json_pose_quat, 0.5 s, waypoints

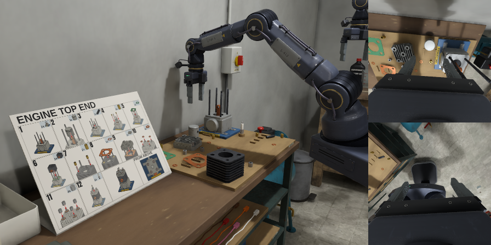R 342 -123 1209, 0 0 -100, 0 -100 0, 110. L 524 525 1032, -1 0 -100, 59 -81 0, 72. Base. Camera -724 959 1298, 92 -28 -27, -29 -96 0
{"right": {"position": [0.342, -0.123, 1.209], "rotation": [0.000, 1.000, 0.000, -0.001], "gripper": 0.110}, "left": {"position": [0.524, 0.525, 1.032], "rotation": [0.001, 0.951, 0.310, -0.004], "gripper": 0.072}, "base": [0.000, 0.000, 0.000]}

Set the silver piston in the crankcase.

{"left": {"position": [0.531, 0.531, 0.944], "rotation": [-0.001, 0.950, 0.313, -0.002]}}
